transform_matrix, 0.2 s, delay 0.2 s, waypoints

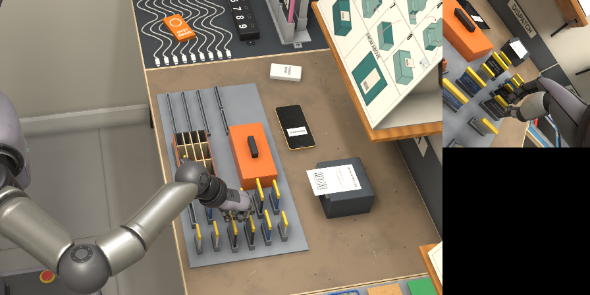R 560 -186 103, 0 0 -100, 100 0 0, 11, tips 12 27 105, 20 51 105, 6 51 105, -8 33 54. Base. Camera 309 -1100 1433, 15 64 -76, 98 -20 3
matrix: 0.003 1.000 0.002 0.560 1.000 -0.003 0.003 -0.186 0.003 0.002 -1.000 0.103; gripper: 0.011; thumb: 0.012 0.027 0.105; index: 0.020 0.051 0.105; middle: 0.006 0.051 0.105; ring: -0.008 0.033 0.054
base: 0.000 0.000 0.000

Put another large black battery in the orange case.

matrix: 0.003 1.000 0.001 0.560 1.000 -0.003 0.003 -0.186 0.003 0.001 -1.000 0.091; thumb: 0.013 0.027 0.105; ring: -0.008 0.033 0.055
base: 0.000 0.001 0.000
